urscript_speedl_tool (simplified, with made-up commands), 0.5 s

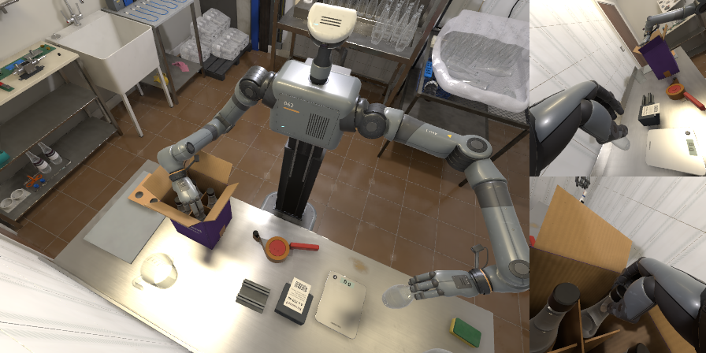R -218 911 462, 15 95 -27, 46 -31 -83, 21, tips 17 25 123, 25 64 124, 6 62 125, -14 43 57. L 500 816 173, -37 93 -2, 93 37 7, 20, tips 17 -28 124, 25 -65 125, 6 -65 125, -14 -66 121. Base. Camera 1195, 4 83 56, 100 -4 0

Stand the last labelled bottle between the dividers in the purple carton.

right: speedl(in_tool([0.000, -0.008, 0.028, 0.00, 0.00, 0.00]), a=5)
right: rq_move(195)
right: set_thumb([-0.008, -0.075, 0.030])
right: set_index([0.002, 0.035, 0.012])
right: set_middle([0.000, 0.038, 0.017])
right: set_ring([0.000, 0.000, 0.000])
left: speedl(in_tool([0.000, 0.000, 0.000, 0.00, 0.00, 0.00]), a=5)
left: rq_move(201)
left: set_thumb([0.000, 0.000, 0.000])
left: set_index([0.000, 0.000, 0.000])
left: set_middle([0.000, 0.000, 0.000])
left: set_ring([0.000, 0.000, 0.000])
set_base([0.000, 0.000, -0.002])
